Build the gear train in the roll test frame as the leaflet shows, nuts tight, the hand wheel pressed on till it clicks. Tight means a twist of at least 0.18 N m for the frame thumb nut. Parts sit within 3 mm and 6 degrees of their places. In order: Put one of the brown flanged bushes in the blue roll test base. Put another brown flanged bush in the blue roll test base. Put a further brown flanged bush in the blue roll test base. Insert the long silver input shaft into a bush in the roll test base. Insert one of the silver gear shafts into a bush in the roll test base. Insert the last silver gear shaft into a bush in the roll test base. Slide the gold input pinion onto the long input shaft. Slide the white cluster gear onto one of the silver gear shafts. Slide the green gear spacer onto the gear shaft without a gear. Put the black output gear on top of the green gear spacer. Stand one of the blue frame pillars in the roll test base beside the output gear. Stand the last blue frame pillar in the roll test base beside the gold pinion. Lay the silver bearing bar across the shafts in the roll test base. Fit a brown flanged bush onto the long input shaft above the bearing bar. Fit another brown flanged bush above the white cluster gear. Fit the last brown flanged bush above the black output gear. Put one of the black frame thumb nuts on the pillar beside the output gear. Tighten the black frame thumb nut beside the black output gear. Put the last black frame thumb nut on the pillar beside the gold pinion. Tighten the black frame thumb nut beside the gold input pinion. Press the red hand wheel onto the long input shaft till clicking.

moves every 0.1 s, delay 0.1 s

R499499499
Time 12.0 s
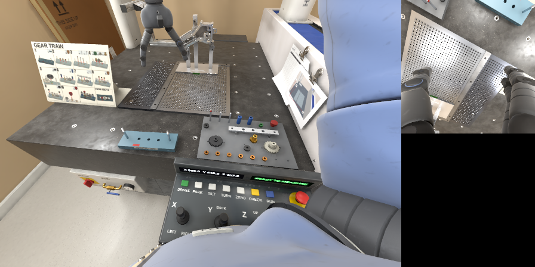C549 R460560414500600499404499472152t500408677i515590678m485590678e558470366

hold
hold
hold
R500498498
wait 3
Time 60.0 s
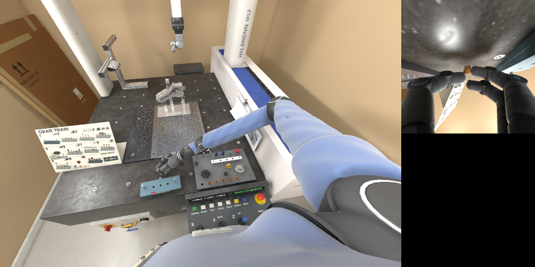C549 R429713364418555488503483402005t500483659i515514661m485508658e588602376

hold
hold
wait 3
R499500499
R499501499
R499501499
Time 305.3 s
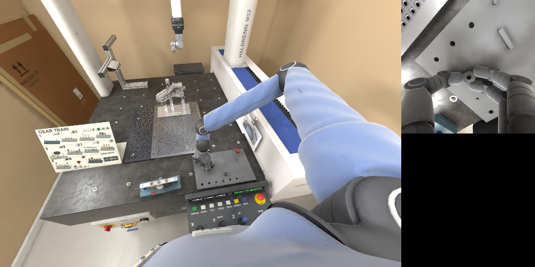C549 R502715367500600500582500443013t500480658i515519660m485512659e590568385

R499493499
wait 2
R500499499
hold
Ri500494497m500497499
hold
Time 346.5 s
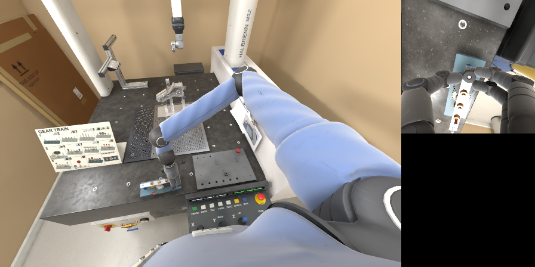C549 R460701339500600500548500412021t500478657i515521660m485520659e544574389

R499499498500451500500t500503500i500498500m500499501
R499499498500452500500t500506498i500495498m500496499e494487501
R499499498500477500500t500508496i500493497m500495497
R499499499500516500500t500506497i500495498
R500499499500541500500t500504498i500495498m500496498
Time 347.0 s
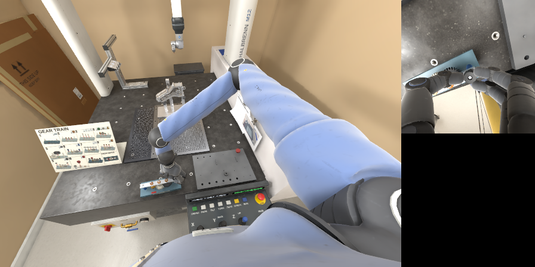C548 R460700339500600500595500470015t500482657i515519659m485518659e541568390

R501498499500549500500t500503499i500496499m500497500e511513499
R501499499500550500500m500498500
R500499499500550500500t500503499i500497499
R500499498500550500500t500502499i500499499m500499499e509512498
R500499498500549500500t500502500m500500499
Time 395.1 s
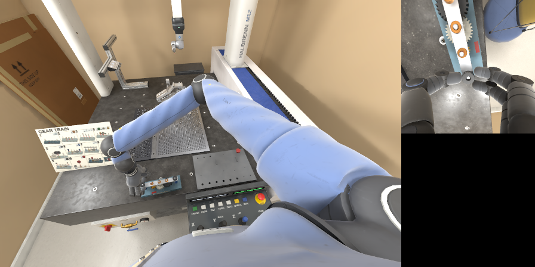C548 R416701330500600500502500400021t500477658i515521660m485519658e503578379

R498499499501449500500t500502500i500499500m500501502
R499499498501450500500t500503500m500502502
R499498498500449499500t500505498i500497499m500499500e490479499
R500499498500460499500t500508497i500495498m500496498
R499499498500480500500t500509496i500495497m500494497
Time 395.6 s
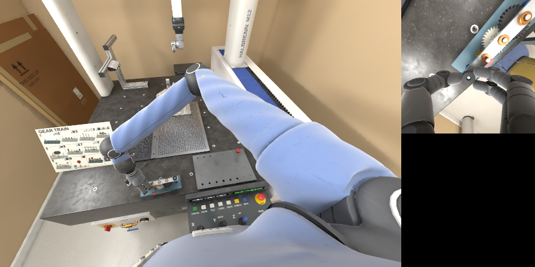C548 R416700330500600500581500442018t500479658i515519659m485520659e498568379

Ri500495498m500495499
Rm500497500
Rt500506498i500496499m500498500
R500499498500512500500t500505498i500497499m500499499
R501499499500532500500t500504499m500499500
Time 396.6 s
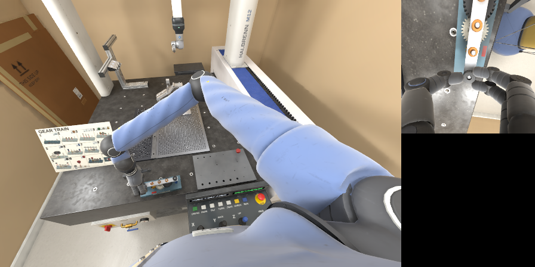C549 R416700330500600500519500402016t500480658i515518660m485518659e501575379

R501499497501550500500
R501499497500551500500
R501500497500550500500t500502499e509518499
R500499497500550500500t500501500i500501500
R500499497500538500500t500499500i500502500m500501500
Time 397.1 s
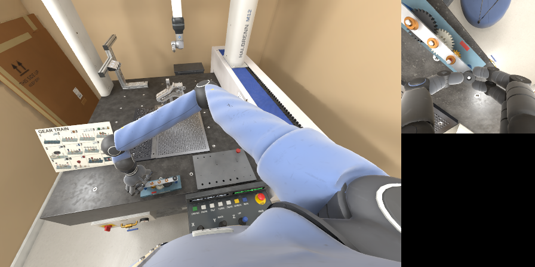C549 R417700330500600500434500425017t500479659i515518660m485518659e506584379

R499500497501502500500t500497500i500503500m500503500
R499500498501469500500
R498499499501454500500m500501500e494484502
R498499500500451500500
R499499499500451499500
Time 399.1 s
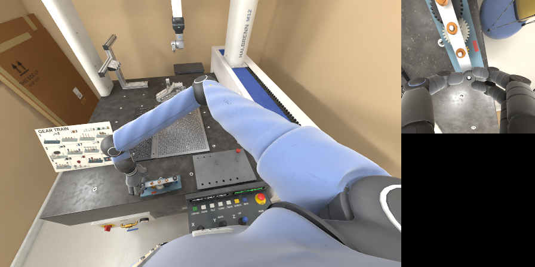C549 R416700330500600500475500403015t500480658i515517659m485517659e504579379

R500499497500550500500t500501499m500499500
R500499496500549500500t500499500i500501500m500499500
R500499497500525500500t500498500i500502500m500501500
R499499498501486500500i500503500m500502500
R499500499501460500500t500499499e494485502
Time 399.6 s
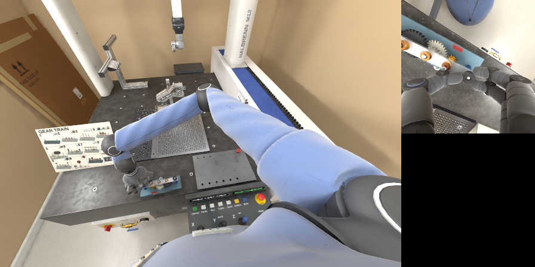C548 R417700330500600500422500437019t500477659i515519660m485519659e507588378

R498500499501452500500
R499499500500451499500
R499499499500452499500
R499499500500452500500
R499499499500451500500i500501500m500501500e493480501
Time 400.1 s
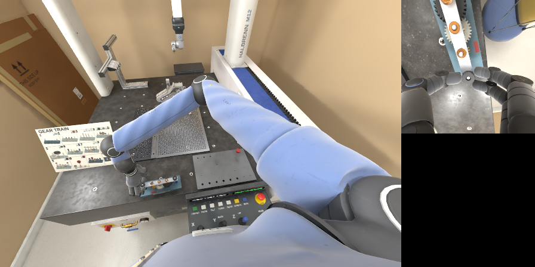C548 R416701330500600500499500400022t500476658i515520660m485520659e503579379

R499499499500450500500
R498498498500449500500t500502500i500499500
R499499498500449500500t500505499i500497499m500497499
R499499499501465500500t500509497i500494498m500494498
R500499499500504500500t500510496i500493497m500492497
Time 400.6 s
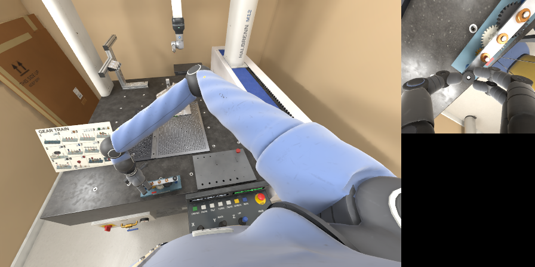C548 R416701330500600500579500438019t500478658i515519659m485519659e498569379

R500499498500537500500t500508497m500495498e507515501
R501499498500550500500m500496499
R501499498500552501500t500506498i500496499m500498500
R501499498500552501500t500505498i500497499e512521501
R501499497500551500500t500504498i500498500m500499500
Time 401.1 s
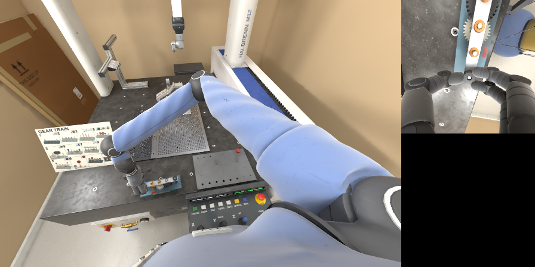C549 R416700330499600500523500403015t500480658i515517659m485517659e502575379

R500499497500550500500t500503499i500499500
R500499497500550500500t500503499m500500499
R500499497500550500500t500502499i500499500m500500499e507518498
R500499496500550500500t500501500m500499500
R500499496500544500500t500499500i500501500m500501500
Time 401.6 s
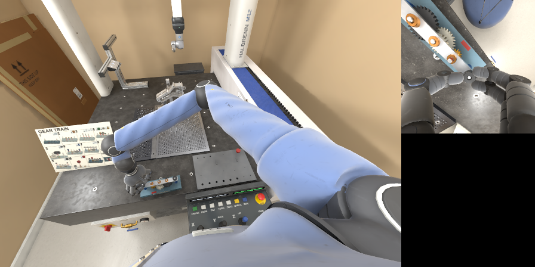C549 R417700330500600500437500422016t500479658i515518660m485518659e506584379

R499499497500510500500t500498500i500503500m500502500
R499500499501473500500t500498499e496491501
R499500499501455500500m500502500
R498499499500452500500
R499499500500452499500e493481502
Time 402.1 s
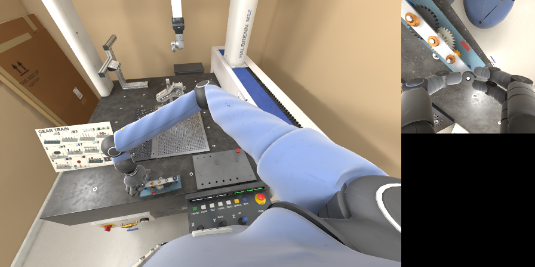C548 R417701330500600501453500412022t500476658i515520660m485520659e505584379

R499499499500451499500
R498499499500451500500
R499499499500450500500
R499498499501449500500t500501501i500498500m500498501
R499499498501449500500t500503499m500499500e489478499
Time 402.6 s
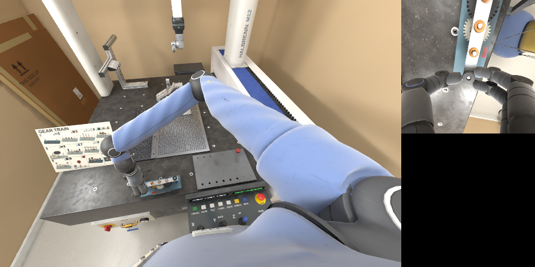C548 R416700330500600500542500409022t500476658i515521660m485520659e501575379

R498499498500450500500t500506498i500496498m500497499
R499499499500479500500t500509496i500495497m500495497
R500499499500520500500t500506497i500496498m500496498
R501499499499545500500t500506498i500495498m500497499
R501498499499552500500
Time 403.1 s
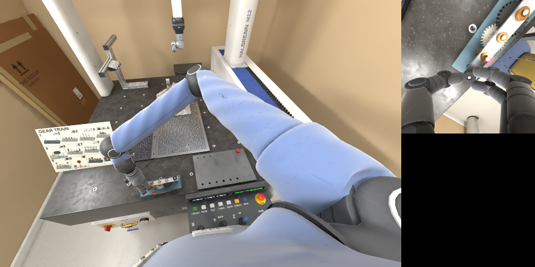C548 R416700330500600500566500424015t500480657i515518659m485517658e499569379

R501499498500552500500t500504499i500496499m500498500e509520500
R501499498501551500500i500497499m500499500
R501498497500550500500t500503499i500498499
R501499497500550500500t500502499i500499499m500500499
R501499497500550500500t500502499m500501500e507519498
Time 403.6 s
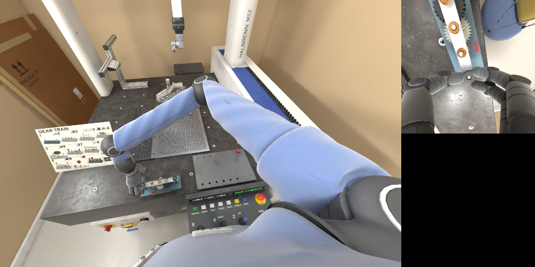C548 R416700330500600500479500402015t500480658i515518659m485518659e504580379

R501499497500549500500t500501499i500500501m500499500
R500499496500549500500t500501500i500501500m500499500
R499499497500532500500t500499500i500502500m500501500
R499500499501494500500t500497500i500504500m500502500e498497500
R499500499501464500500i500503500
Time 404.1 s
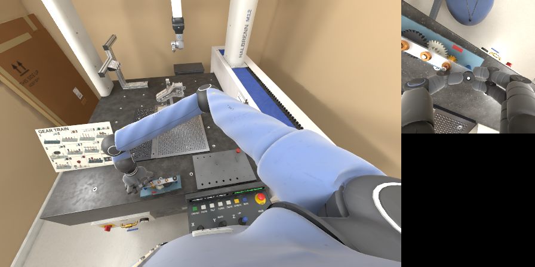C548 R417700330500600500421500439019t500478659i515519659m485519659e507588378

R498499499501453500500
R498498499500451500500i500501500m500501500e493482502
R499499499500451499500
R499499500501451499500t500501500
R499499499500451500500
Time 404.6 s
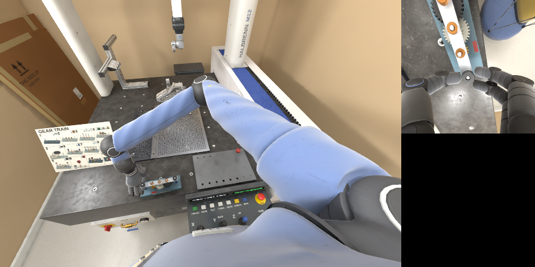C548 R416700330500600500495500400023t500476658i515521660m485521660e503579379

R499499499500450500500e494481501
R499499499500450500500t500501500
R499499498500449500500t500504498i500498499m500498499
R499499498500454500500t500508497i500495498m500494498
R499499499500472500500t500511495i500492497m500492497
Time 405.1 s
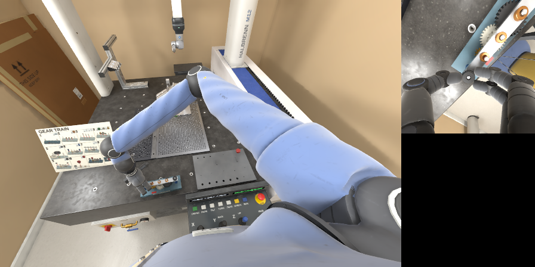C548 R416701330500600500577500436020t500478658i515521659m485520659e499570379

hold
Rt500506497i500495499m500496499
Rt500505498i500496499
Rt500506497i500495498m500495498
Rt500510495i500493497m500493497
R500499498501502500500i500492496m500492496
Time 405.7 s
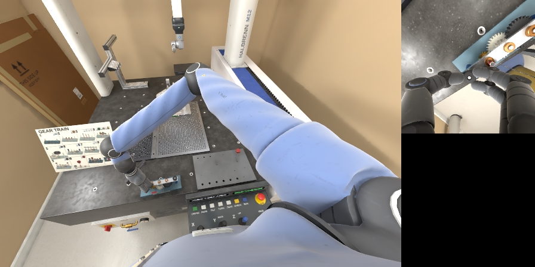C548 R416701330500600500586500450014t500481658i515518659m485517659e498567379

R500499498501510500500t500512494i500491496m500491496
R500499498500518500500e502506500
R500499498500523500500
R501499498500523500500
R501499498500523500500
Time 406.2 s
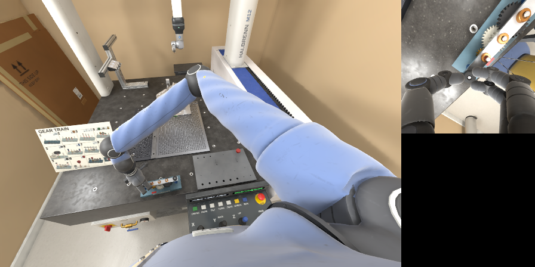C549 R416701330500600500571500429013t500481658i515517659m485516659e498569379

R501499498500523500500
R501499498500524500500
R501499498500524500500
R501499498500523500500
R501498498500522500500e503506500
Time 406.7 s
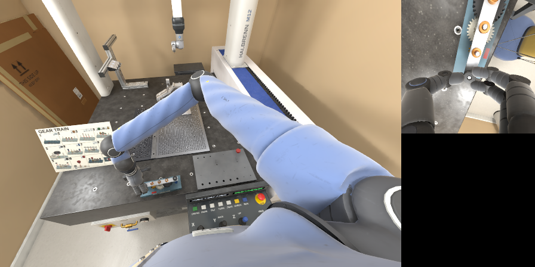C549 R416701330500600500537500407012t500481658i515517659m485516659e501574379

R500498497500517500500e500500500
R500499497500512500500e497493500
R500499497500509500500e496491500
R500499497500509500500e497493500
R500499497500509500500
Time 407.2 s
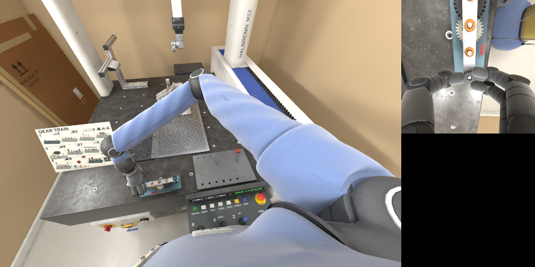C549 R416701330500600500514500401012t500481658i515516659m485516659e501573379

R500499497501509500500
R500498497501508500500
R499498497500508500500
R499499497500509500500
R499498497500509500500i500495497
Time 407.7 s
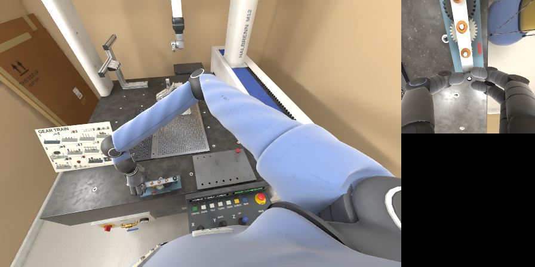C549 R417701330500600500500500400012t500481658i515514658m485517659e501573379

R498498497500508500500
R498498497500510500500
R498498497500515500500
R498498497500519500500e500504499
R498498497500516500500e497498499
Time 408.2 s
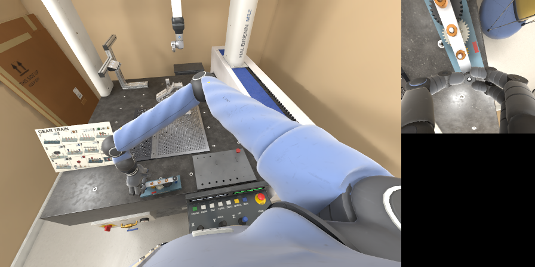C549 R417701330500600500480500402012t500481658i515513658m485518659e502576380

R497498498501512500500i500498498m500489495e494492499
R499499499500500500500e501501500
hold
hold
hold
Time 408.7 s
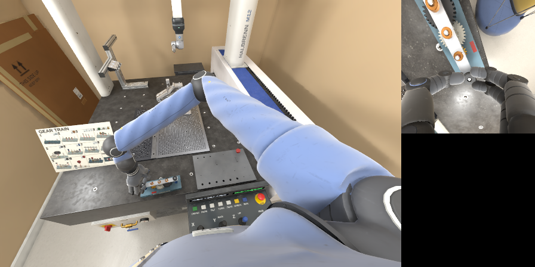C548 R417701330499600500473500404012t500482658i515513658m485518659e503575380

hold
R498499498500507500500
R497499497500512500500
R497499497500515500500e496497499
R496498497500515500500e491486499
R496498497500510499500e492488499
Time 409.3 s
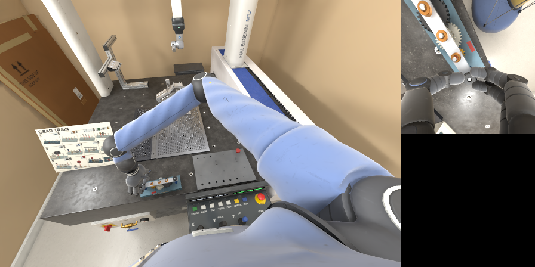C549 R417701330499600500461499408012t500482658i515513658m485519659e503575380

R496498498e496497499
R496498498500502500500i500499499m500487494e498500499
hold
hold
hold
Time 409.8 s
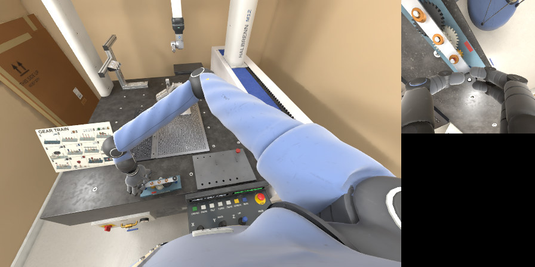C548 R417701330499600500454499411012t500481658i515512658m485519659e501572380

R499499499500500500500
hold
hold
hold
R500499499500500500500
hold
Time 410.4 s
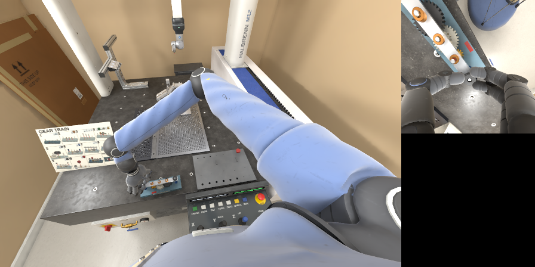C548 R417701330499600500455499411012t500482658i515512658m485520659e502572380

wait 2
Ri500499500m500486494
Rt500505497m500493497
Rt500499500i500501500m500499500
Rt500498500i500502500m500501500
Rt500497500i500503500m500502500
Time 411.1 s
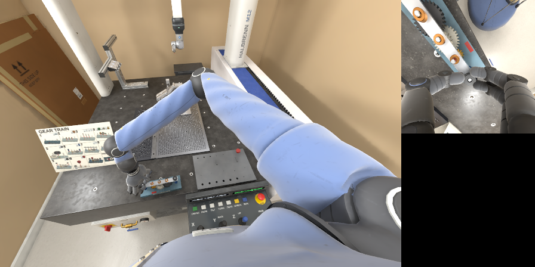C548 R418701330499600500456499410014t500481658i515513658m485521660e502572380

Rt500496500i500504500m500503500
Rt500496500i500508501m500504500
Ri500509501m500504500
Ri500507501m500501500
Ri500503501m500498500
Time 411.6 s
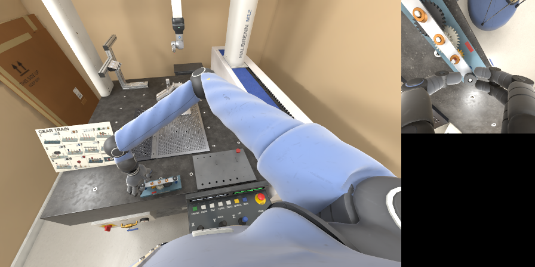C548 R418701330499600500455499411026t500476658i515522659m485526660e502572380

hold
hold
R498486499501502499500
R500472500t500495500i500504500m500504500
R512469504500499499500i500505500
R529476511500495498500m500504500
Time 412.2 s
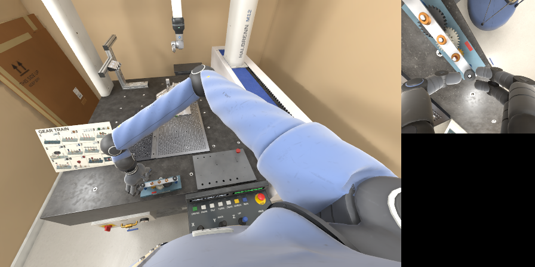C548 R418695330499600500454500411028t500475658i515524660m485525660e502568381

R542487516500493499500e537482514
R548496519500491499500e546488515
R551501520500491499500e551493514
R550502520500491500500e554495512
R550502520500491500500e553494509
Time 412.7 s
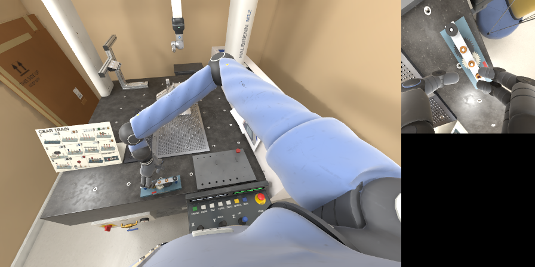C548 R439690339500600501466501406036t500471658i515529660m485529660e522561388

R549502519500492499500
R550501520500492499500
R550502520500491499500
R550502519500491499500e556494501
R549502519500491500500e557493498
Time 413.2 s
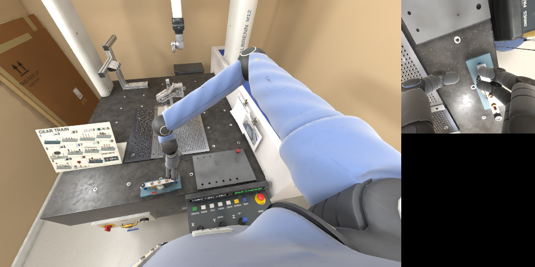C549 R466691350500600501482501402036t500471658i515529660m485529660e551558391

R550501520500491500500e558491495
R550501520500491499500
R549502519500492499500
R549503519500492500500
R549501520500491500500e558493486
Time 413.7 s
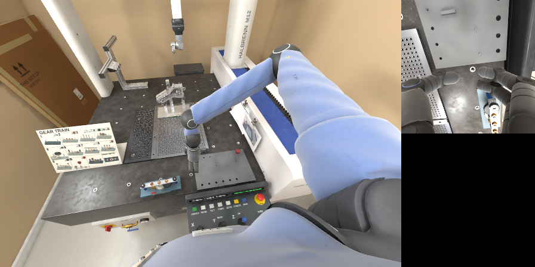C549 R493694360501600500498500400036t500471658i515529660m485529660e580555388

R550501520500491499500e554493485
R549501520500492499500
R550501520500492500500e553494479
R550501520500491500500
R548501520501491500500
